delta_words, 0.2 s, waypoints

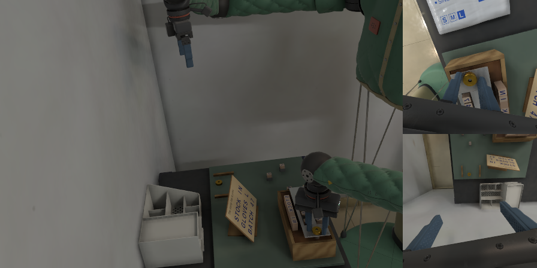R -106 433 1211, 0 100 0, 22 0 -98, 110. L 216 851 846, 0 100 1, -90 0 45, 31. Camera 961, -7 51 86, 99 13 0

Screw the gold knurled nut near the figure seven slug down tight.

R right 0 tipaway 0 L left 1 up 1 ccw 29
